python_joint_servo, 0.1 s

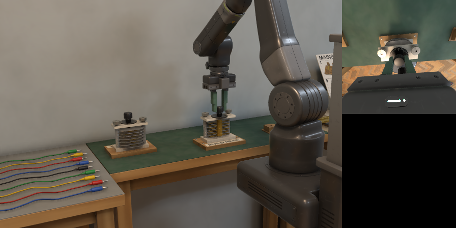R joints -11 29 102 0 49 10, 467 11 136, 0 0 -100, 1 -100 0, 29. Torso joints 513. Base. Camera -826 749 494, 89 -38 -25, -40 -92 -3
arm.servo_j([-0.188, 0.506, 1.785, 0.000, 0.848, 0.181])
arm.gripper.move(0.029)
torso.move(0.513)
base.move(0.000, 0.000, 0.000)

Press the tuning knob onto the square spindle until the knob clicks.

arm.servo_j([-0.187, 0.531, 1.794, 0.003, 0.817, 0.178])
arm.gripper.move(0.000)
torso.move(0.512)
